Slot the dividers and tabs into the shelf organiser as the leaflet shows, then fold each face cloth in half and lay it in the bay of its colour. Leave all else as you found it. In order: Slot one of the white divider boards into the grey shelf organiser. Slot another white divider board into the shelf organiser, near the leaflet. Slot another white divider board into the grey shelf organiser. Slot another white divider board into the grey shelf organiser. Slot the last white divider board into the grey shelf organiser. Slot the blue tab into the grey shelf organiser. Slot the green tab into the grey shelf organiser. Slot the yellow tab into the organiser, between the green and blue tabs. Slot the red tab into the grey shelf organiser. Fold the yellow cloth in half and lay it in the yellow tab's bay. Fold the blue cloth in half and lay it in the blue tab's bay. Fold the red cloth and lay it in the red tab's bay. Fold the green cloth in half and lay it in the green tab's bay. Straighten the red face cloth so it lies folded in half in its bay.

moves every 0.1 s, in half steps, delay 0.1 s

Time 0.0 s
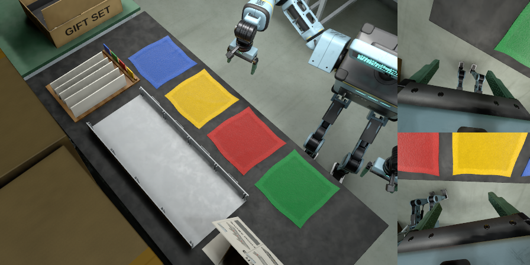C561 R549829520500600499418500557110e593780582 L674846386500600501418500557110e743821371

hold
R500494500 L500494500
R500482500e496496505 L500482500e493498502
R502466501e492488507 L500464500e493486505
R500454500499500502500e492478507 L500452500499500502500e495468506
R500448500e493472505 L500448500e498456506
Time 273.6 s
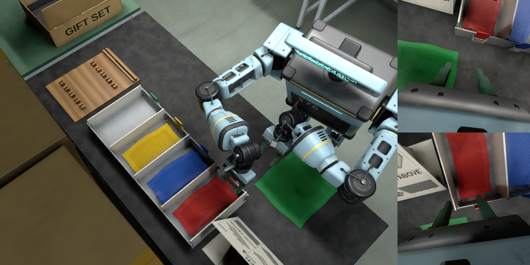C561 R535835382484598487436500577057e517800458 L571837408469591474436500577056e634793361

B473537501
R500500500 B473537501
B474536501
B475535500
B476533500
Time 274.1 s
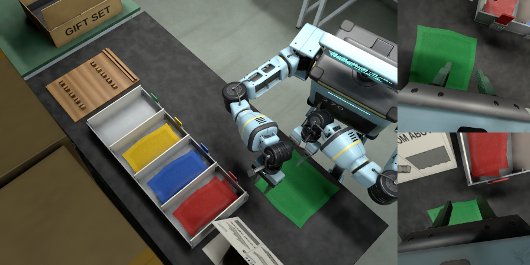C561 R560835381484598487436500577057e541800457 L596837407469591474436500577056e659793360

B478531500
B480528500
B483524500
B485520501
B488517501
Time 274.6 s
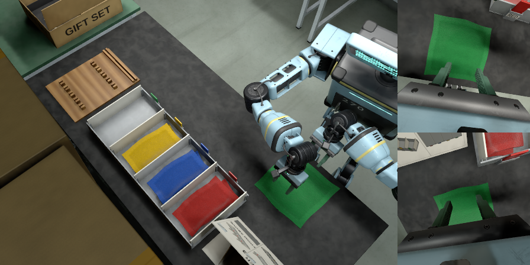C561 R578835380484598487436500577057e559800456 L614837406469591474436500577056e677793359

B491513500
L498500499 B494508500
hold
hold
hold
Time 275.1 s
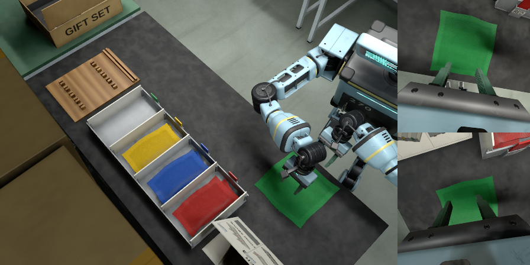C561 R583835380484598487436500577057e564800456 L618837406469591474436500577056e682793359

hold
hold
hold
hold
hold
R500506500 L500506500
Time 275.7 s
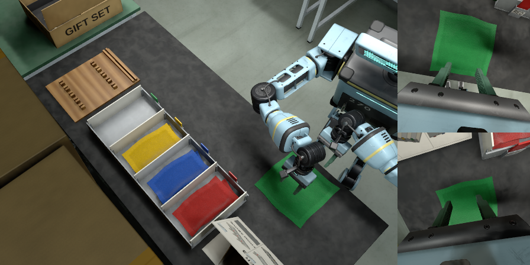C561 R583835380484598487436500577057e564800456 L618837406469591474436500577056e681793359

R500514500 L500514500
R498524499 L498524499
R498532499 L498530499
R498540499 L498538496
R498546499 L498544496
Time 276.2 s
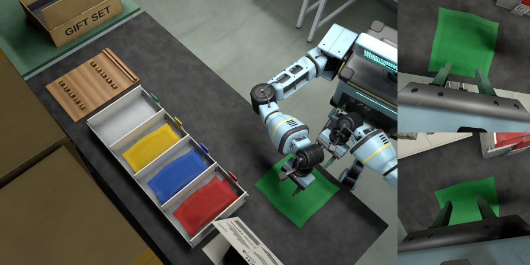C561 R583841380484598487436500577057e564804456 L618842406469591474436500577056e682797359

R498552496 L497550498
R498556499 L498554499
R498558499 L498554499e502524501
R498556499 L498552499
R500554500e503520505 L498550499
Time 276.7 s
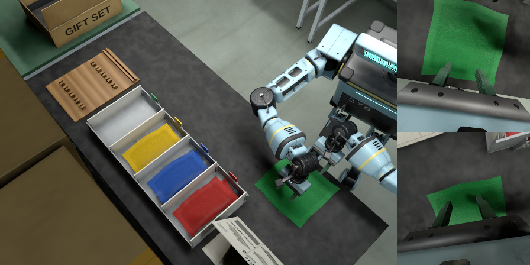C561 R582856379484598487436499577057e565812458 L617857405469591474436500577056e682804359

R501548498 L500548500
R500542500 L500540500
R500536500 L500534500
R500524500 L500524500
R501518498 L500518500
